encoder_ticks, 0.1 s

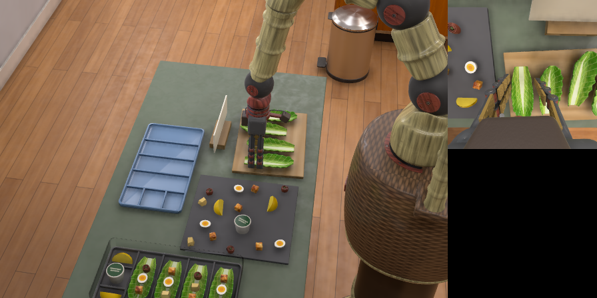R joints 10 31 39 98 0 12 -24, 496 -79 905, 0 0 -100, 24 -97 0, 58. Torso joints 422. Base. Camera 47 1314 2316, 27 -67 -69, -93 -37 -1
2159,2405,2490,3160,2051,2182,1775,58,422,0,0,2048

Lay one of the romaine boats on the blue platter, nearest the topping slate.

2158,2405,2490,3160,2049,2183,1777,44,422,0,0,2048
